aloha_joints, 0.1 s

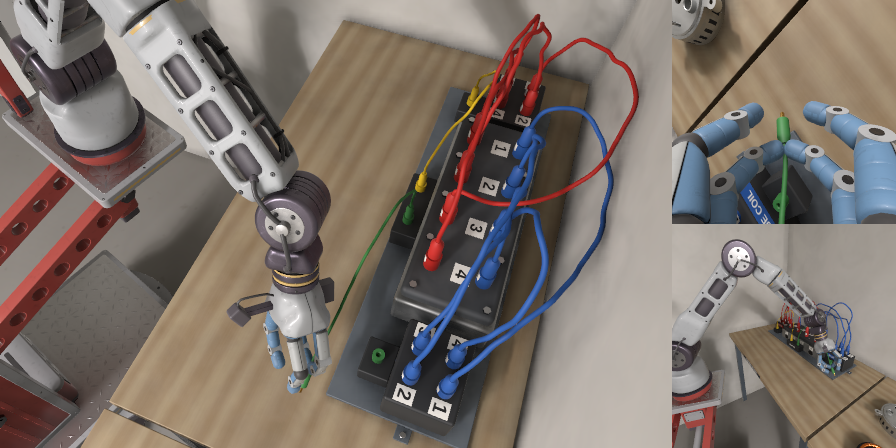R joints 93 33 99 -39 34 -131, 175 -642 106, -37 -29 -88, 30 86 -41, 33, tips 18 -25 147, 18 25 147, -18 7 144, -18 -7 143. Torso joints 361. Base. Camera 30 -827 852, 41 34 -85, 64 -77 1
[1.625, 0.582, 1.733, -0.677, 0.598, -2.283, 0.26, 0.018, -0.025, 0.147, 0.018, 0.025, 0.147, -0.018, 0.007, 0.144, -0.018, -0.007, 0.143, 0.361, 0.000, 0.000, 0.000]

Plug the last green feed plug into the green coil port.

[1.644, 0.560, 1.729, -0.469, 0.553, -2.346, 0.26, 0.018, -0.025, 0.147, 0.018, 0.025, 0.147, -0.018, -0.011, 0.133, -0.018, 0.011, 0.133, 0.361, 0.000, 0.000, 0.000]
